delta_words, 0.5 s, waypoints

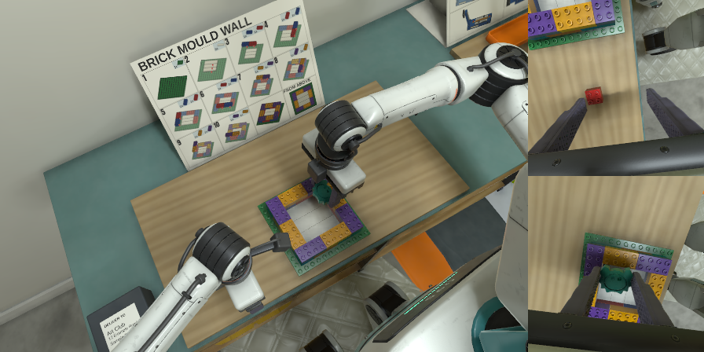R 87 727 303, 1 100 0, 53 0 -85, 52. L -87 732 113, 0 100 0, 47 0 -88, 100. Base. Camera 834, -6 90 43, 100 6 0

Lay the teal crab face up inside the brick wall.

R left 22 down 21 near 36 cw 3 close 10 L down 1 tipaway 0 B500500500
